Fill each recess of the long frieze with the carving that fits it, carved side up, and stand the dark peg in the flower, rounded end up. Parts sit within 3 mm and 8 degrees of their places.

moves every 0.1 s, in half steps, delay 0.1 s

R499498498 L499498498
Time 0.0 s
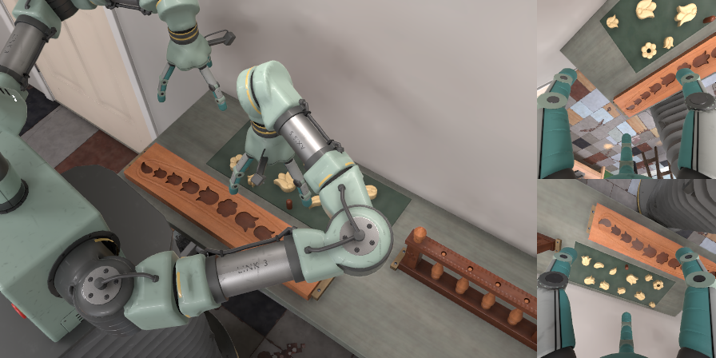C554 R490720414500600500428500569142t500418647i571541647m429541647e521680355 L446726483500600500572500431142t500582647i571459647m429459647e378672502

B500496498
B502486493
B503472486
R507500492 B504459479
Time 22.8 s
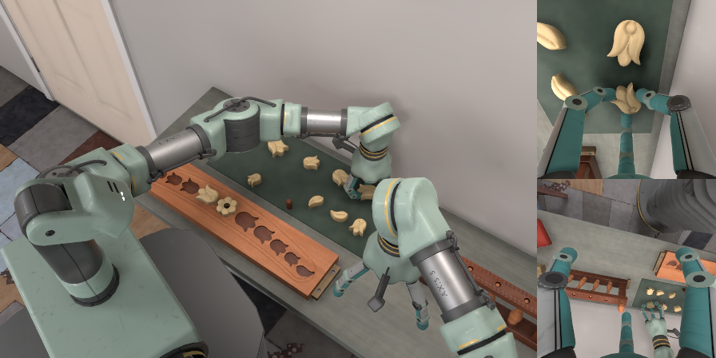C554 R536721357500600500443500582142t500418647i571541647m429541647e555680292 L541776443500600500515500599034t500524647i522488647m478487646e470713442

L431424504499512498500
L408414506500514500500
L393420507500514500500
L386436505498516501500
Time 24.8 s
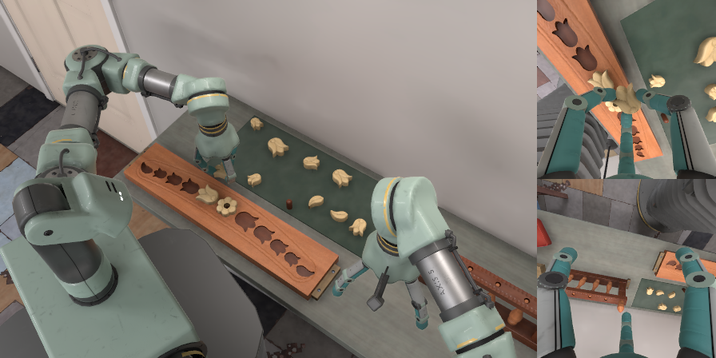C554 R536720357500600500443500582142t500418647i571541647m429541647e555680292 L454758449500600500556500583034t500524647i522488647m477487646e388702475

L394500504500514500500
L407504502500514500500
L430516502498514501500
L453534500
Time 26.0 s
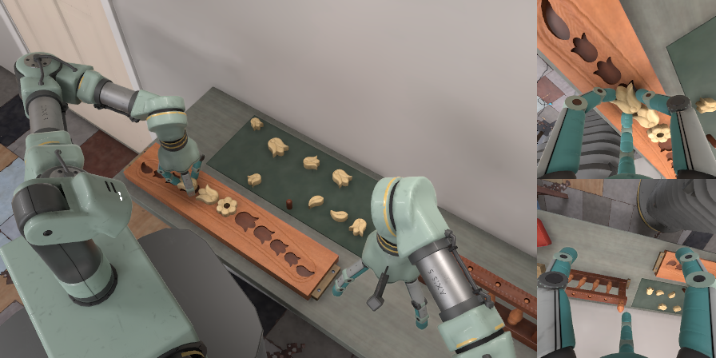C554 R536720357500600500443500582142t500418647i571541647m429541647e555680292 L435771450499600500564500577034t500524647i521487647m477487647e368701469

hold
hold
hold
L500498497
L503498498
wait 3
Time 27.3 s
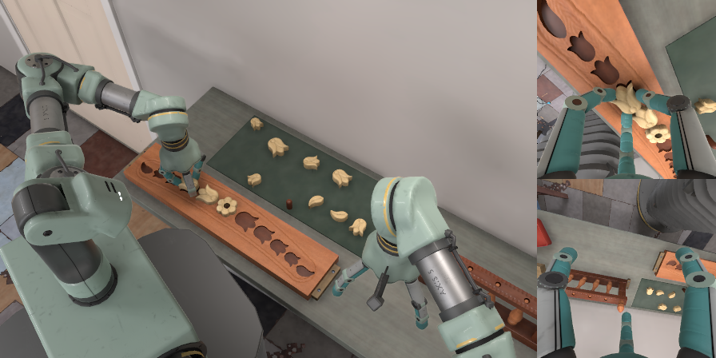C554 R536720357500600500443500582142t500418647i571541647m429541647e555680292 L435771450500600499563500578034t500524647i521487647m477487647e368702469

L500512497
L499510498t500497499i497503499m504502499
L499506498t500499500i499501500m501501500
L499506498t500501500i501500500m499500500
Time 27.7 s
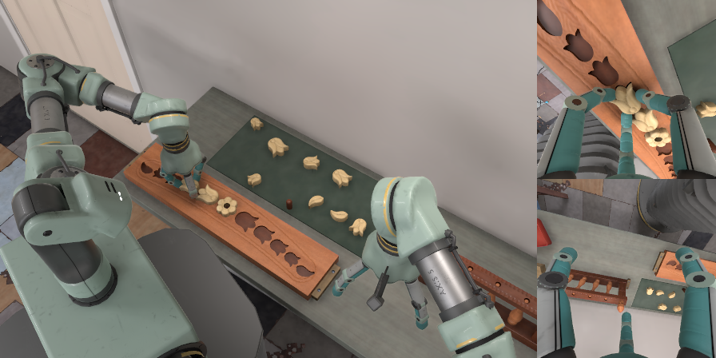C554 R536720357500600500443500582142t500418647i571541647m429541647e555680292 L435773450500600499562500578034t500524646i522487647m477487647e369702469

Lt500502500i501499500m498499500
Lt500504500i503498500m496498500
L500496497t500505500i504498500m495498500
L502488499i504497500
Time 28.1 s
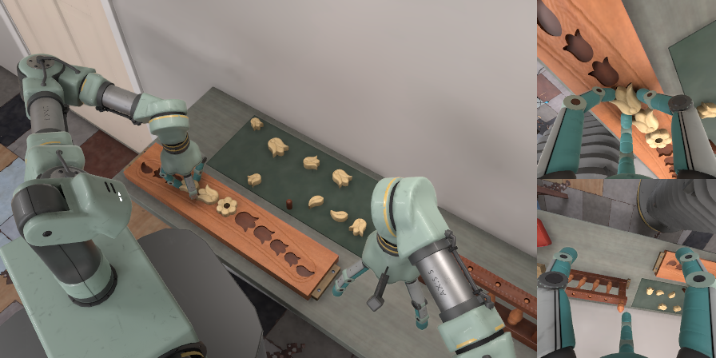C554 R536720357500600500443500582142t500418647i571541647m429541647e555680292 L435773450500600500562500578037t500526646i522487646m476486646e369702469

L503474500502498499500t500504501i504497501m495498501
L511460504502494499500t500505500i504498500m493497501
L529452516501486502500m496498500
L554452529500480500500m499499500
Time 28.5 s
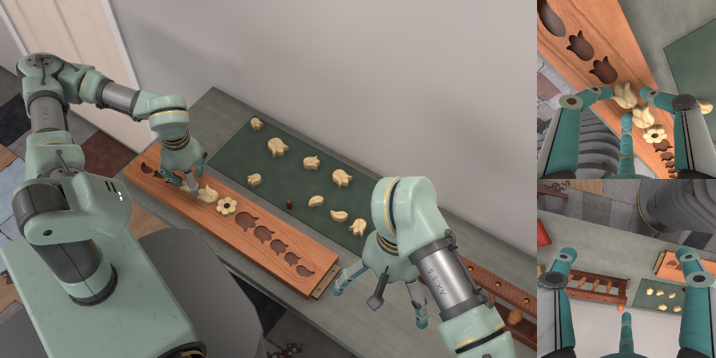C554 R536720357500600500443500582142t500418647i571541647m429541647e555680292 L437769451500600500560500580050t500532647i528484647m470483647e370701470

L582458546500474500500
L600468558500472500500e593512525
L611480565500472500500e605510524
L614490567500472500500
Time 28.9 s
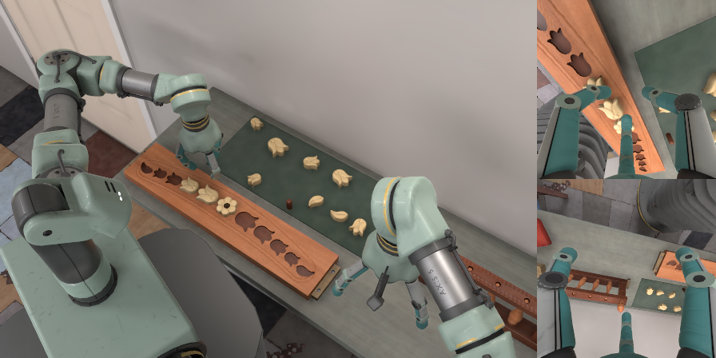C554 R536720357500600500443500582142t500418647i571541647m429541647e555680292 L452763460500600499547500588051t500533646i529483646m471483647e383703474

L616498569502472499500
L616506569503472500500
L616518569503472500500
L613530565503472500500
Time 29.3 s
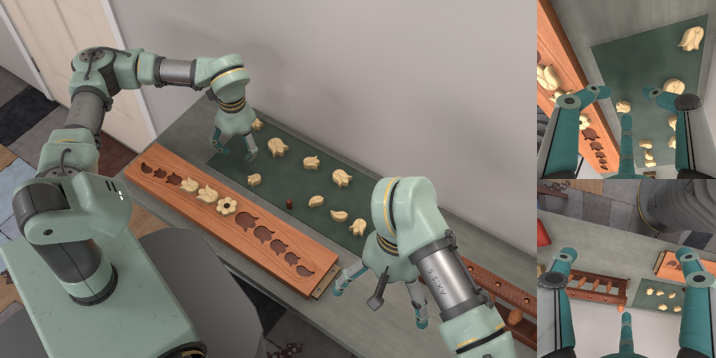C554 R536720357500600500443500582142t500418647i571541647m429541647e555680292 L471764472500600500532501595051t500533646i529483646m471483647e401705475

L601538559502472499500
L587540550502472499500
L559532536502478499500
L534520519502484499500
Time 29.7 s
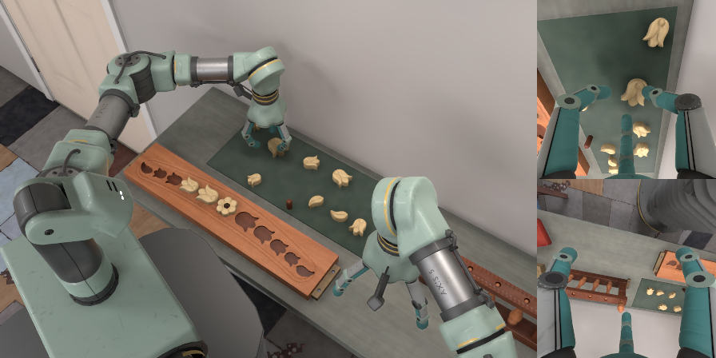C554 R536721357500600500443500582142t500418647i571541647m429541647e555680292 L486770480499600499519501598051t500533646i529483646m471483647e414708474

L514508509
hold
hold
hold
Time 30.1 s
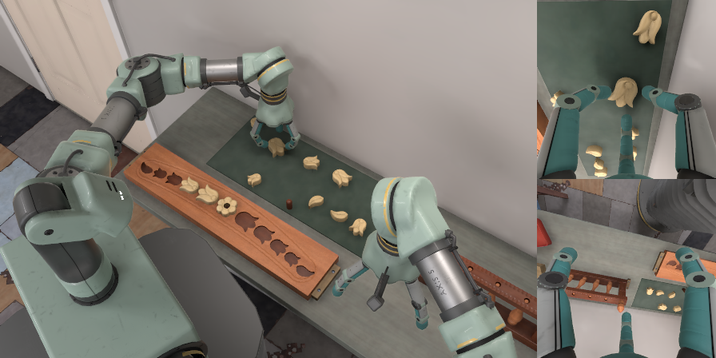C554 R536720357500600500443500582142t500418647i571541647m429541647e555680292 L489772482500600500514500599051t500533646i529483646m471483647e419710473

L499508498
L498516497
L498522497
L499522498
L499518498
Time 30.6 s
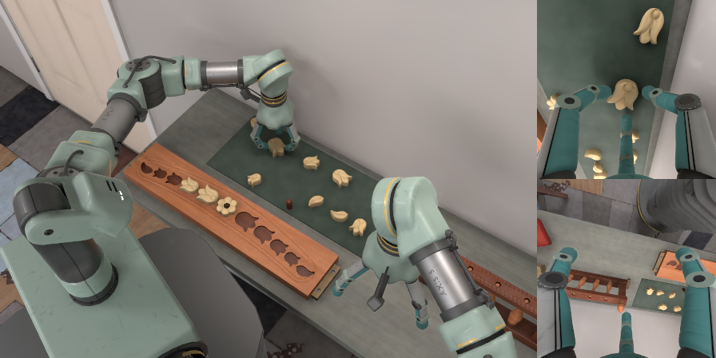C554 R536720357500600500443500582142t500418647i571541647m429541647e555680292 L489775482500600500514500599051t500533646i529483646m471483647e419712473

L499512498
hold
hold
L500498497
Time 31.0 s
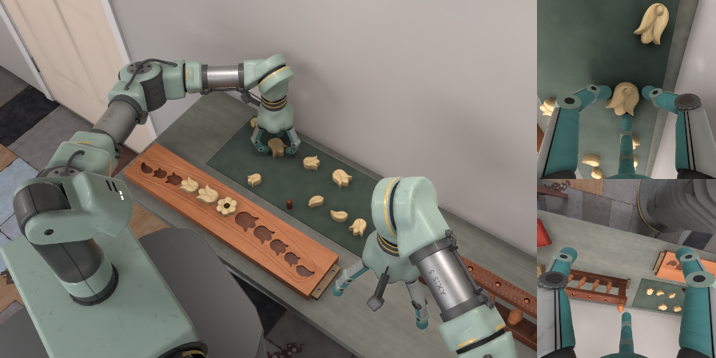C554 R536720357500600500443500582142t500418647i571541647m429541647e555680292 L489778482500600500514500599051t500533646i529483646m471483647e419713472

Lt500495500i496502500m505502500
L499498498
L499498498i496502500m505503500
Lt500495500i496503500m505503500
L499498498i496503500m505503500
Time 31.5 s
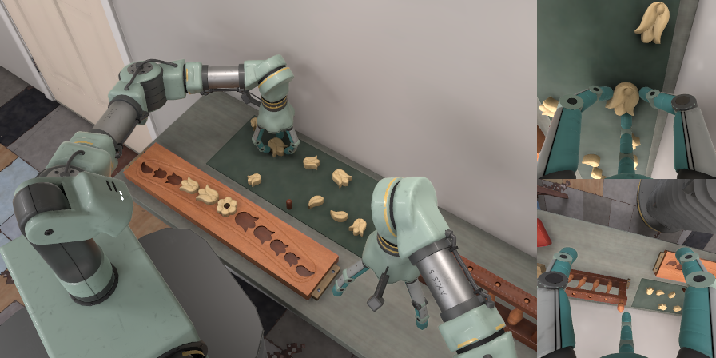C554 R536720357500600500443500582142t500418647i571541647m429541647e555680292 L489778482500600500514500599042t500529646i525485647m475486647e419713472

Lt500501500i501500500m502501500
Lt500497499i496503498m504503498
Lt500496498i494504497m506503497
Li494503498m504502498
Lt500497499i496502499
L498492497
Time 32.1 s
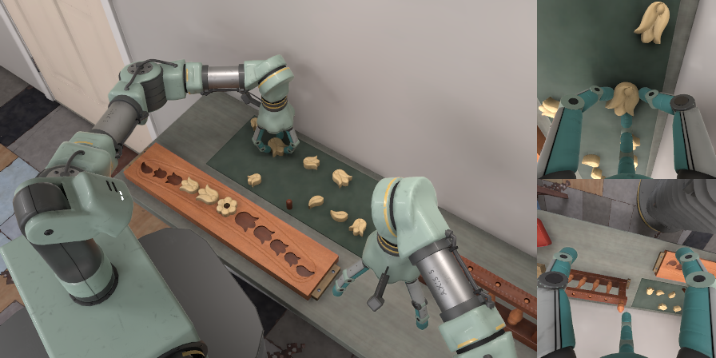C554 R536720357500600500443500582142t500418647i571541647m429541647e555680292 L489778482500600500514500599039t500528646i525486646m477487646e419713472

L497486492500498500500t500497499i495503499
L492470476500494500500t500496499m505503498
L484454455500490500500i494504498
L475440426500486500500
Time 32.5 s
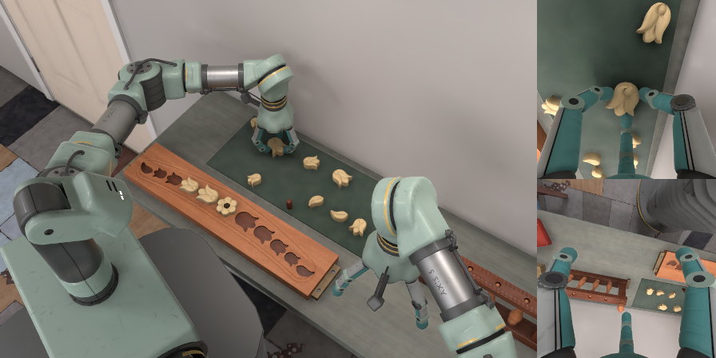C554 R536720357500600500443500582142t500418647i571541647m429541647e555680292 L488775480500600500512500599039t500528646i525486647m477487646e417712473

L467434402500484500500
L463440386500482500500
L459452378500482500500
L457468375500482500500
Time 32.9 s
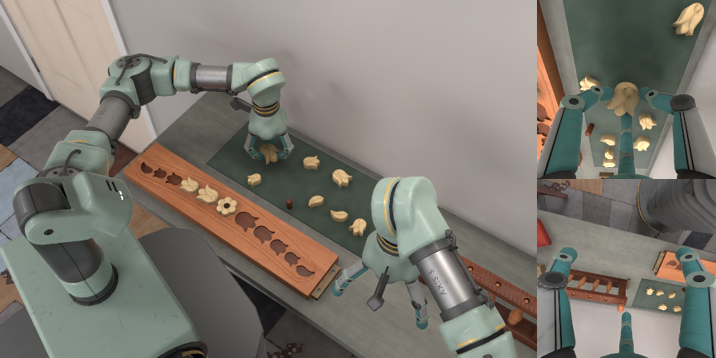C554 R536720357500600500443500582142t500418647i571541647m429541647e555680292 L483766465500600500503500600039t500528646i524486647m477487646e413709474

L457482375498482501500
L457492375498482501500
L459496374498484501500
L460498383498484501500
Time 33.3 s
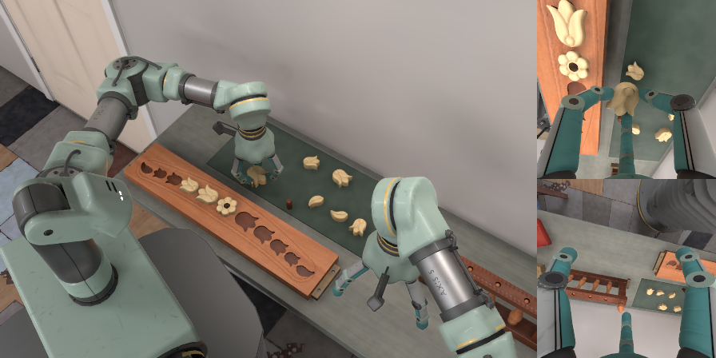C554 R536720357500600500443500582142t500418647i571541647m429541647e555680292 L476763444500600501493499600039t500528646i524486647m477487646e413712473

L465500396500482500500
L473510420500484500500
L482520449500488500500
L489528471
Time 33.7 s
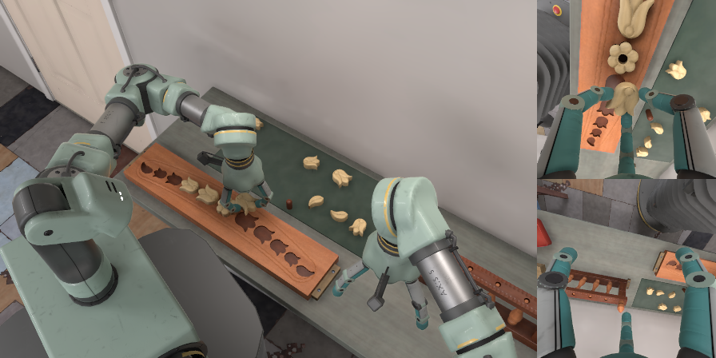C554 R536720357500600500443500582142t500418647i571541647m429541647e555680292 L471764428500600501484499599039t500528646i524486647m477487646e418717472

L493534488
L498530494497500500500
L499520498
L500510500i495504498m504502499
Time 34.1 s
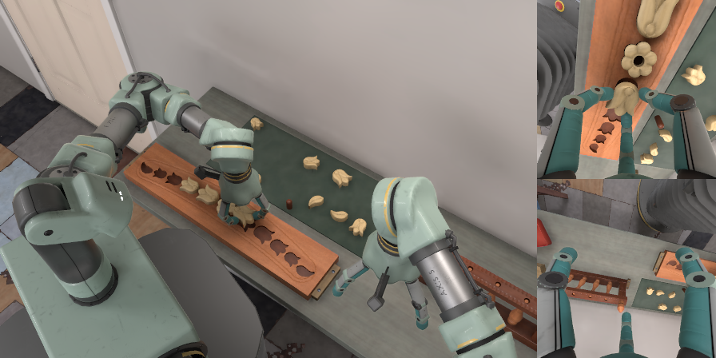C554 R536720357500600500443500582142t500418647i571541647m429541647e555680292 L470769426500600500482500598039t500528646i524486647m477487646e417720471

hold
hold
hold
L499498498
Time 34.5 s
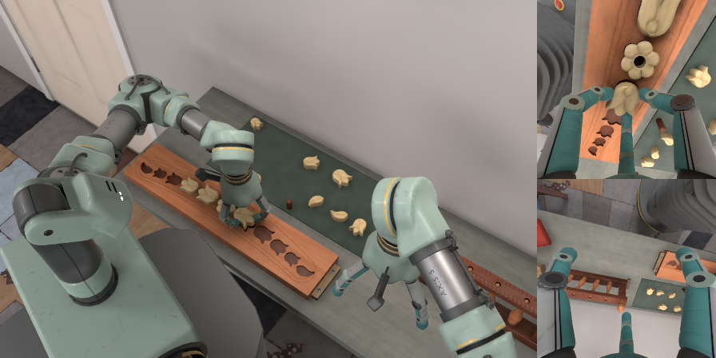C554 R536720357500600500443500582142t500418647i571541647m429541647e555680292 L470771426500600500482500598039t500528646i525486646m477487646e417721471

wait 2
L499500498
L500504500
L500510500
L497514500
L497512500
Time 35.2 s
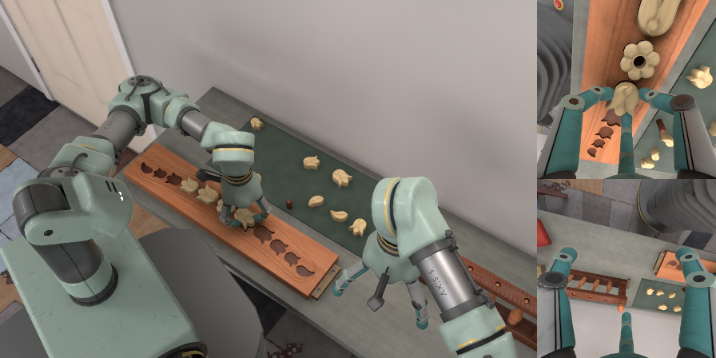C554 R536720357500600500443500582142t500418647i571541647m429541647e555680292 L470772426500600500482500598039t500528646i525486646m477487646e416722470

L497510500i496503499m503501499
L499506498t500499500i499501500m501500500
L499504498t500501500i501500500m499500500
Lt500502500i502499500m498499500
Lt500504500i503498500m497498500
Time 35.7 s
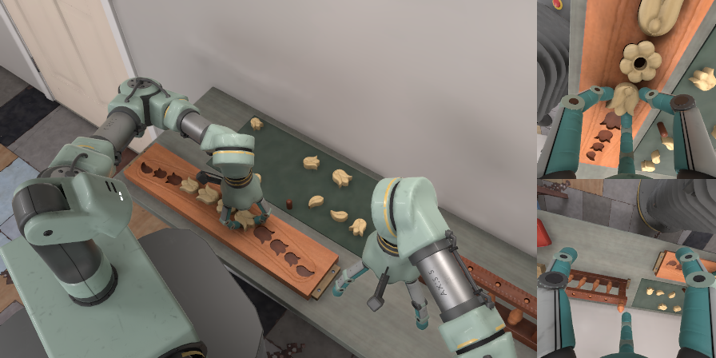C554 R536720357500600500443500582142t500418647i571541647m429541647e555680292 L470773426500600500482500598040t500528646i525486646m477487646e416722470

L499498498t500504500i503498500m496498500
L499490498i503498500
L503476498t500504501i503498501m496498501
L510460497t500497500i498501500m501500500
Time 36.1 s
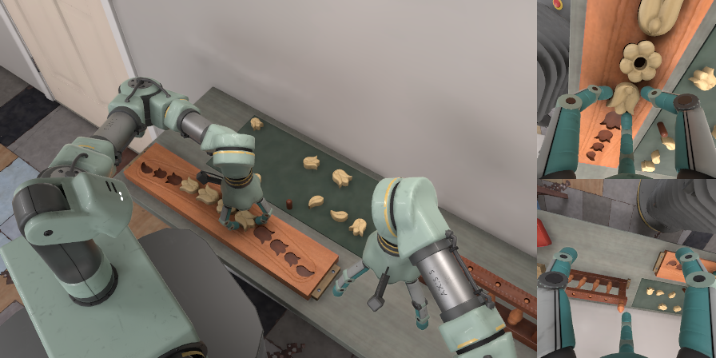C554 R536721357500600500443500582142t500418647i571541647m429541647e555680292 L470772426500600500482500598048t500532646i528484646m473485646e416722470

L536452495t500497499i496502499m504502499
L564450492500502500500t500497500i497501500m503501500
L596458491501504502500t500498499i497502499m503502499
L619468489t500496499i496503499m504502499
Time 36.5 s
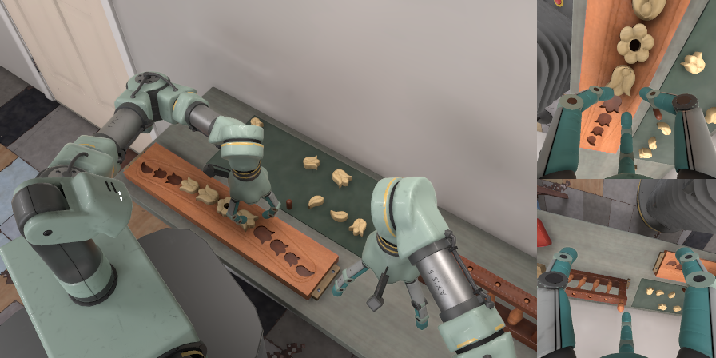C554 R536720357500600500443500582142t500418647i571541647m429541647e555680292 L479765425500600500483500599042t500530646i525485646m476486646e426718470

L632480487502504499500t500499500i499501500m501501500
L636490486502504499500t500497500i496502499m504502499
L639498486500506497500t500501501i500500501m500500501
L638504487i502499501m498498501e608480444
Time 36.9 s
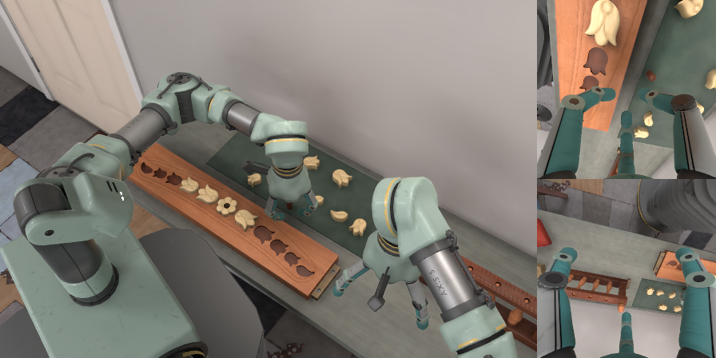C554 R536721357500600500443500582142t500418647i571541647m429541647e555680292 L498763424499600500485500599036t500527646i522487645m478488645e440715465

L638518487500504497500
L635530487502504499500
L623540488502504499500i501499500
L603540491502504499500m499500500
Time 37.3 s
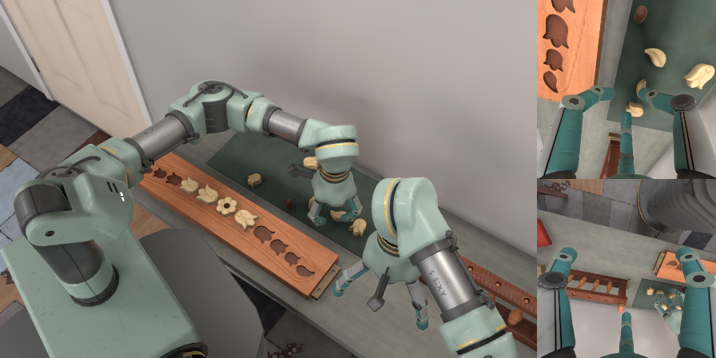C554 R536721357500600500443500582142t500418647i571541647m429541647e555680292 L521767421499600500488500599040t500528646i525486646m476486646e457713455

L570532493500504497500
L539522496
L517510500
hold
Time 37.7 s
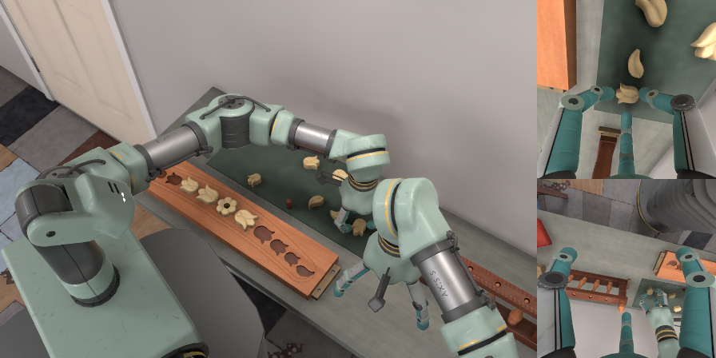C554 R536721356500600500443500582142t500418647i571541647m429541647e555680292 L533772420499600500490500599041t500528646i525486646m476486647e467714446

hold
L497498500500500500500
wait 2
L496506501
L496516501
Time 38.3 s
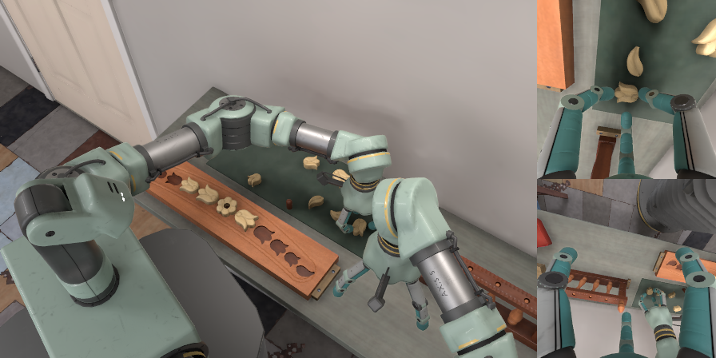C554 R536721356500600500443500582142t500418647i571541647m429541647e555680292 L534773420500600500490500599041t500528646i525486646m476486647e468714445

L496522501
L496522501
L497518500
L497512500
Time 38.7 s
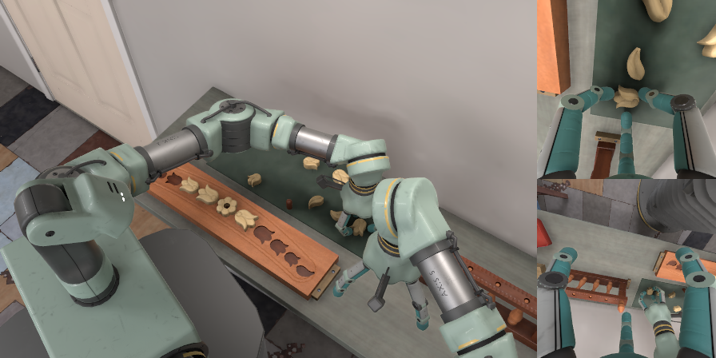C554 R536721357500600500443500582142t500418647i571541647m429541647e555680292 L534776420500600500490500599041t500528646i525486646m476486647e467717444

hold
hold
hold
L498498501t500496500i496502500m504502500
hold
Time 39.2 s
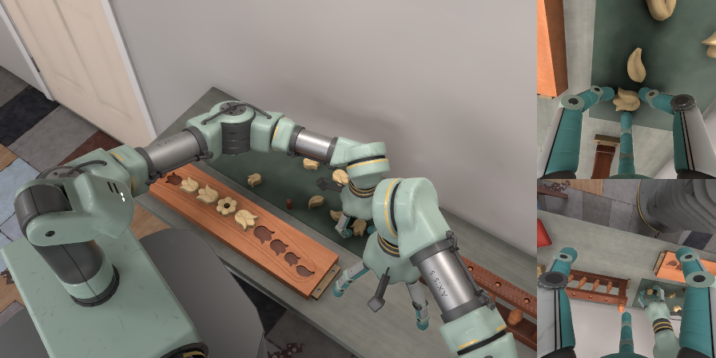C554 R536721356500600500443500582142t500418647i571541647m429541647e555680292 L534777420500600500490500599040t500527646i524486646m476486647e467717444

Lt500496500i496502500m504502500
L497498500t500496500i496502500m504503500
Lt500496500i496502500m504503500
Lt500496500i496503500m504503500
Lt500498499i497502499m503502499
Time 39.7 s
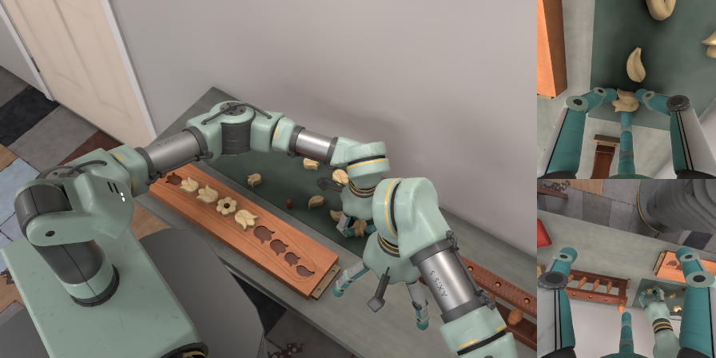C554 R536720356500600500443500582142t500418647i571541647m429541647e555680292 L534777420500600500490500599030t500523647i520488647m480489647e467718444

Lt500496498i495503497m506503497
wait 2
L496492501500502500500
L491482502500506500500
L478464507500514500500
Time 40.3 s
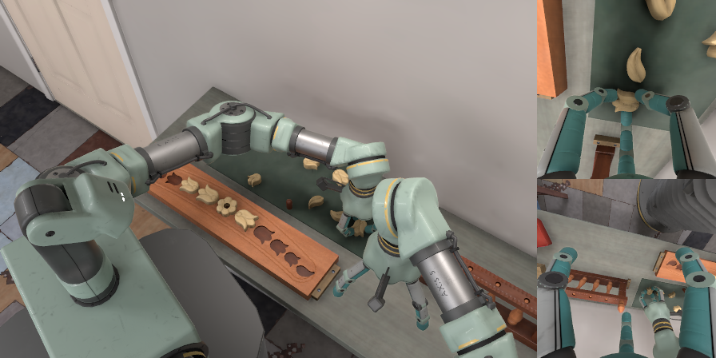C554 R536721357500600500443500582142t500418647i571541647m429541647e555680292 L534778420500600500490500599029t500523646i520489646m481489647e467718444

L456440515500526500500
L431422521500534500500
L407414529500540500500
L392422536500542500500
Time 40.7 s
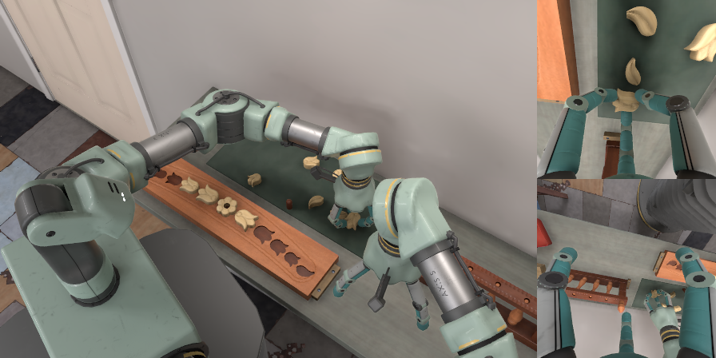C554 R536721356500600500443500582142t500418647i571541647m429541647e555680292 L527768423500600500504500600029t500523646i520489646m481489647e461710453

L384438539498542501500
L383458537498542501500
L383476537498542501500
L383488537500542500500
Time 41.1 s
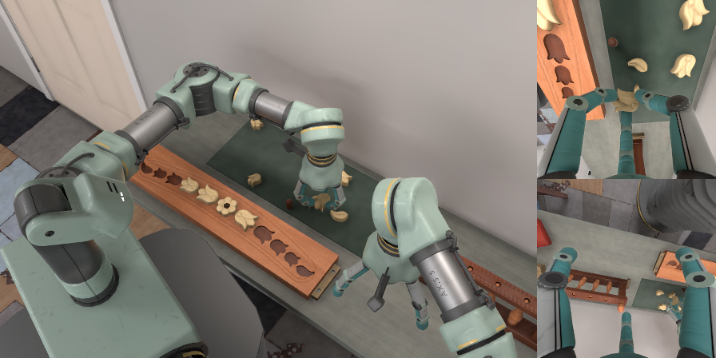C554 R536720357500600500443500582142t500418647i571541647m429541647e555680292 L508759429500600500528500596029t500523646i520489646m481489647e445704465

L383496537500542500500
L383498537498542501500
L383498537500542503500
L383498537500542503500
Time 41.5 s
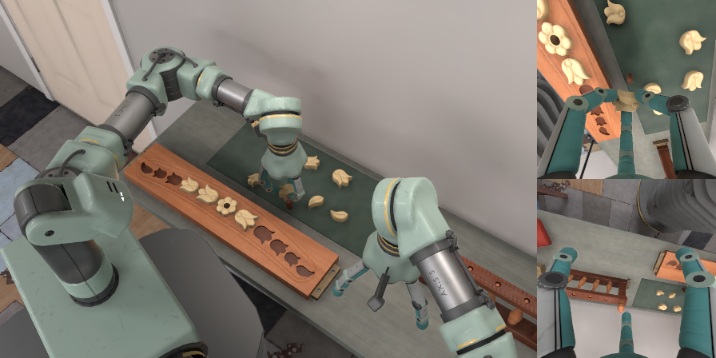C554 R536720357500600500443500582142t500418647i571541647m429541647e555680292 L489758436501600500550500587029t500523646i520489646m481489647e426702473

L385498536501542502500
L385498536500542500500
L385496536500542500500
L385496536500542500500
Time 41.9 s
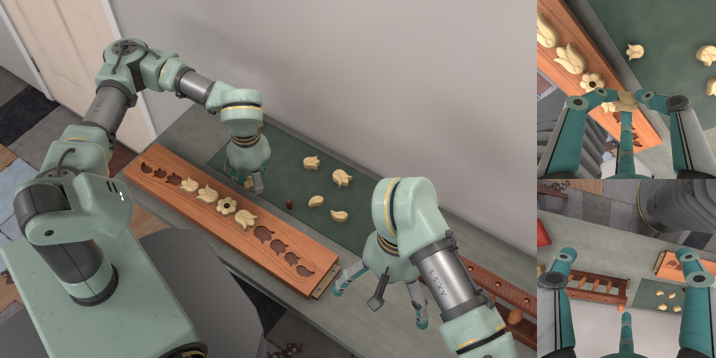C554 R536720357500600500443500582142t500418647i571541647m429541647e555680292 L471758442500600500569500572029t500523646i520489646m481489647e406699476

L385496536500542500500
L385498536500542500500
L385498536500542503500
L385498536500542503500i496502499m504504498
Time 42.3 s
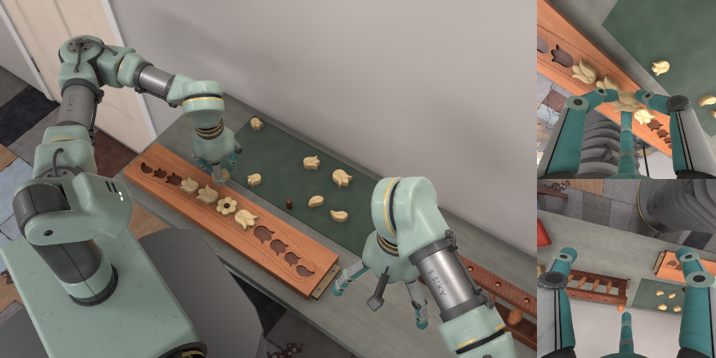C554 R536720357500600500443500582142t500418647i571541647m429541647e555680292 L452758448501600500584499554029t500523646i520489646m481489646e383696474

L385496536501542502500
L391500534500542500500
L404504529500544500500
L427516522500538500500
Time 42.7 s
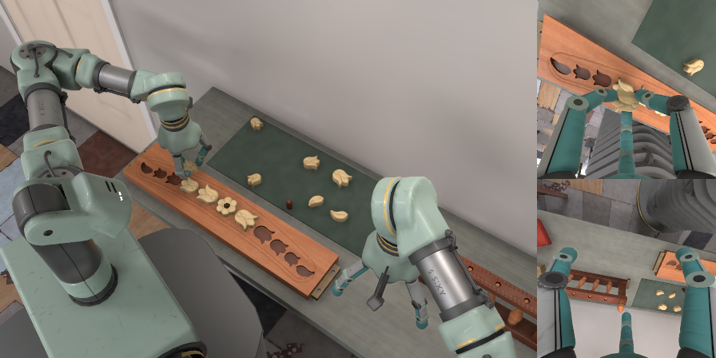C554 R536720357500600500443500582142t500418647i571541647m429541647e555680292 L433758455500600500595500532029t500523646i520489646m481489647e362694467

L452534513501528502500
L475548506501516502500
L488556501
L497550500500504500500
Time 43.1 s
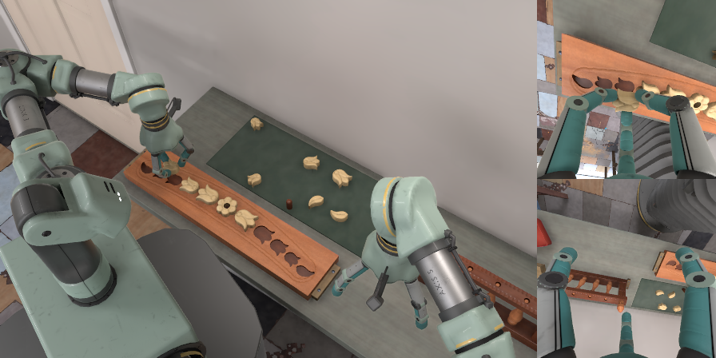C554 R536720357500600500443500582142t500418647i571541647m429541647e555680292 L426764457500600500599500517029t500523646i520489646m481489647e357694464

L498536497
L500520497
hold
hold
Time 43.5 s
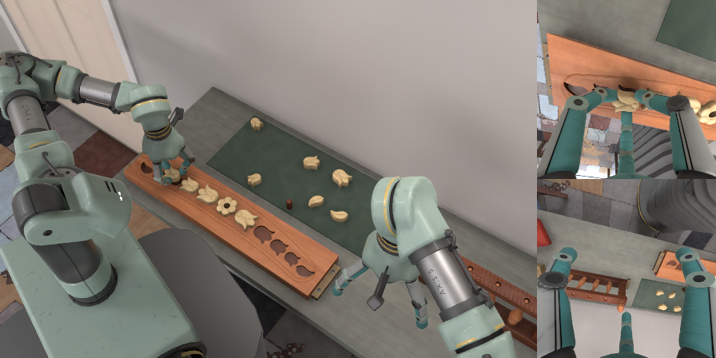C554 R536720357500600500443500582142t500418647i571541647m429541647e555680292 L425770457500600500599500516029t500523646i520489646m481489647e357695465

hold
hold
L500500497
L500502497500502500500
L500508497
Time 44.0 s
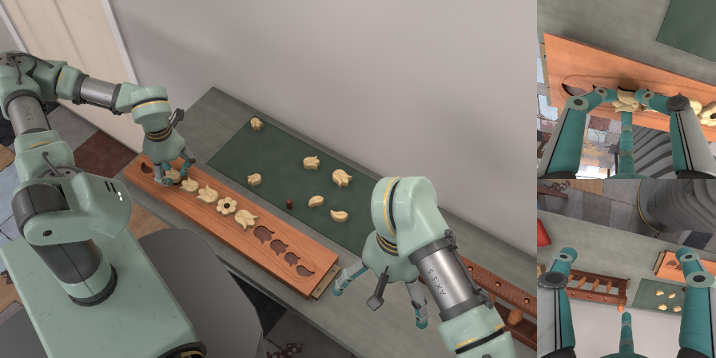C554 R536720357500600500443500582142t500418647i571541647m429541647e555680292 L425771457500600500599500516029t500523646i520489646m481489647e358695465

L500512497
L500512497
L502510499t500497499i497502499m504502498
L500506500t500499500i499501500m501501500
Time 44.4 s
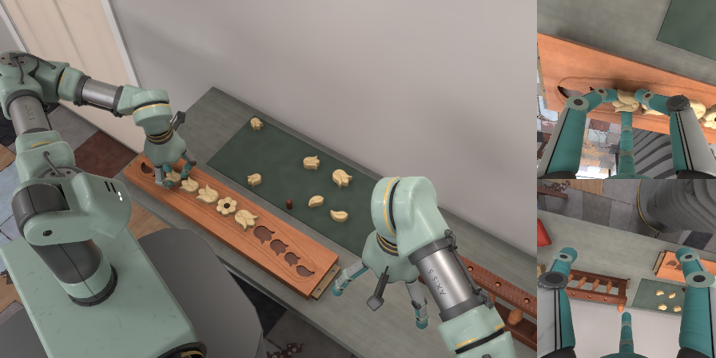C554 R536720357500600500443500582142t500418647i571541647m429541647e555680292 L426773457500600500599501515029t500523646i520489646m481489647e358696465

Lt500501500i501500500m499500500
L499502498t500503500i502499500m498499500
Lt500503500i503499500m498499500
L499496498i502499500m498499500
L499488498
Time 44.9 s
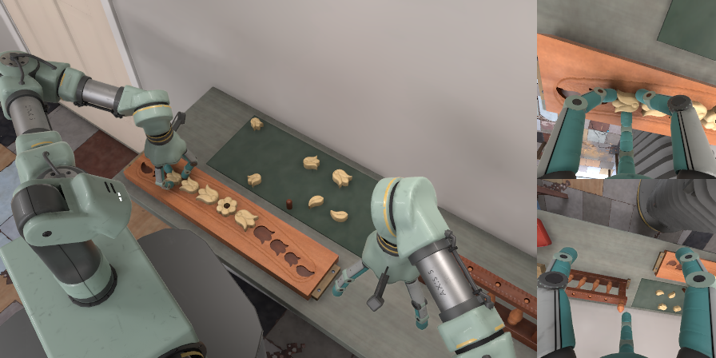C554 R536720357500600500443500582142t500418647i571541647m429541647e555680292 L426773457500600500599500515032t500524646i521488646m480488646e358696465

L503474498502498499500t500502501i502499501m498499501
L512460499502492499500t500505500i504498500m495497500
L535452497500478500500t500505500i505497500m495497500
L559452496500466500500
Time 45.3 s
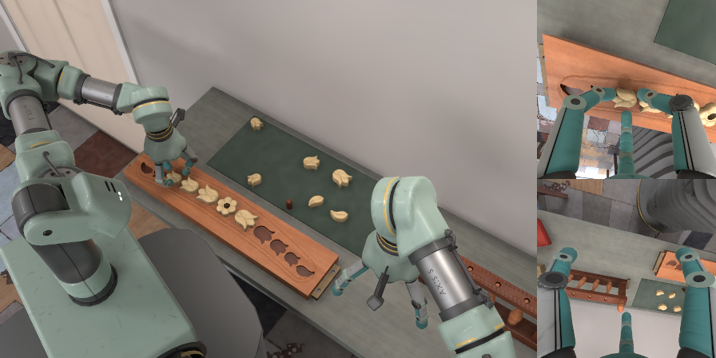C554 R536720357500600500443500582142t500418647i571541647m429541647e555680292 L427769457500600500598500519041t500529646i525486646m476486646e359695466

L590458498500458500500t500502500e592502544
L610468498500456500500
L625480497500454500500
L628490495500454500500
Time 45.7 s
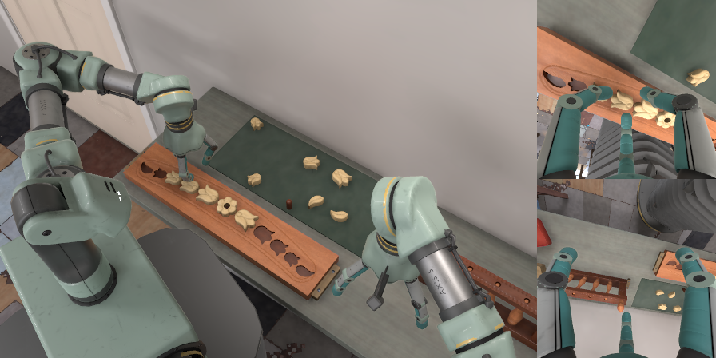C554 R536720357500600500443500582142t500418647i571541647m429541647e555680292 L441764457500600500592500539045t500531646i527485646m474485646e370696471

L629494496500454500500
L628496495500454500500
L629496496502454499500
L629498496502454499500
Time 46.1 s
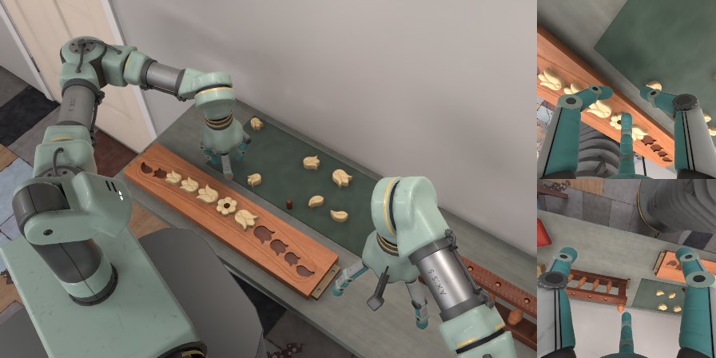C554 R536720357500600500443500582142t500418647i571541647m429541647e555680292 L465763457500600499576501565046t500531646i527485646m474485646e398699476

L629498496502454499500
L628498495500454500500
L628498495500454500500
L629498496502454499500
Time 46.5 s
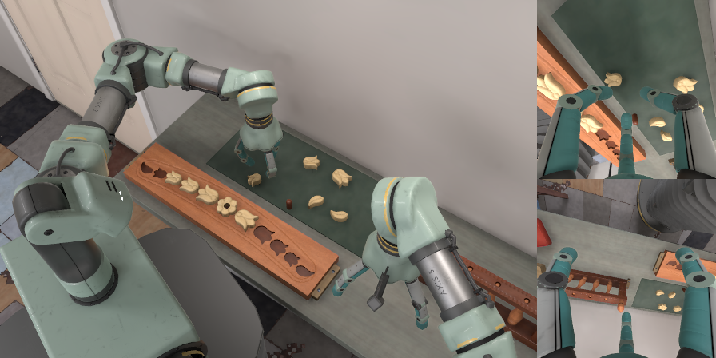C554 R536720357500600500443500582142t500418647i571541647m429541647e555680292 L487763456499600499557501582046t500531646i527485646m474485646e419701474

L629500496502454499500
L628506497502454499500
L626516496502454499500
L624530495502454499500
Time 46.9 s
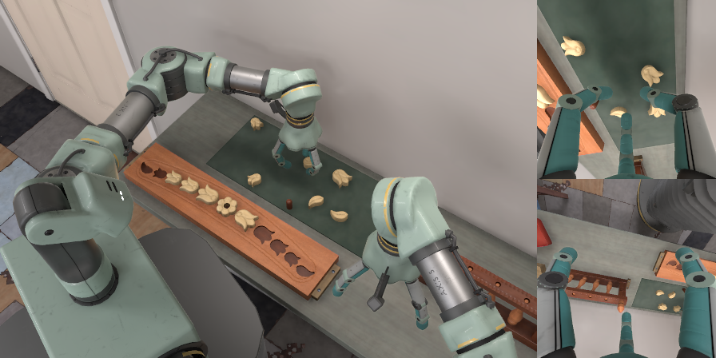C554 R536720357500600500443500582142t500418647i571541647m429541647e555680292 L508764456499600500533501594046t500531646i527485646m474485646e439703468

L612538497502454499500
L595540497502454499500
L566532498502464499500
L538522497502476499500
